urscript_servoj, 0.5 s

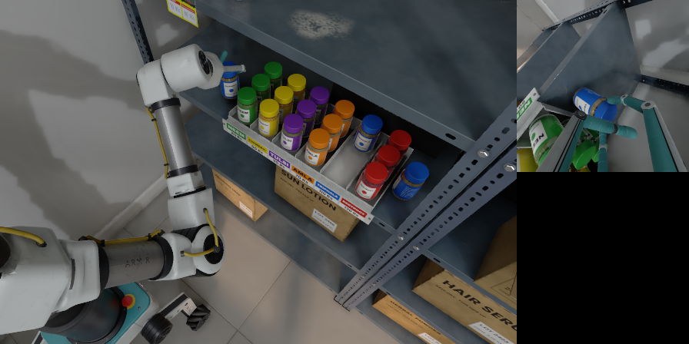R joints 38 15 -43 111 20 -81 39, 691 27 893, 63 35 -70, 71 9 69, 65, tips 0 54 154, 15 8 200, -40 23 199. Torso joints 316. Base. Camera 182 -520 1573, 40 33 -85, 63 -77 0
servoj([0.6700, 0.2586, -0.7531, 1.9370, 0.3437, -1.4123, 0.6826])
rq_move(160)
set_thumb([0.000, 0.054, 0.154])
set_index([0.015, 0.008, 0.200])
set_middle([-0.040, 0.023, 0.199])
set_torso([0.316])
set_base([0.000, 0.000, 0.0000])

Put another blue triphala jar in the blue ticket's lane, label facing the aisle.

servoj([0.5398, 0.2639, -0.7966, 2.2012, 0.1505, -1.6285, 0.8469])
rq_move(182)
set_index([0.003, 0.008, 0.196])
set_middle([-0.026, 0.019, 0.197])
set_base([0.000, 0.000, -0.0001])
